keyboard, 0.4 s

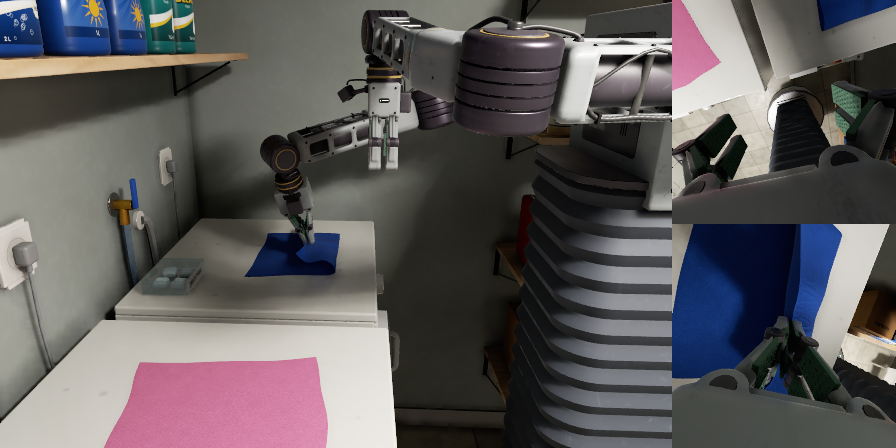R -72 435 1205, 24 93 29, 97 -24 -2, 2. L 87 202 957, 0 100 0, 6 0 100, 112. Camera 1358, 0 32 95, 100 0 0

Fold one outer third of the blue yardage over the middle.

R> a11 f30 s3 k5 e2 l1 x2
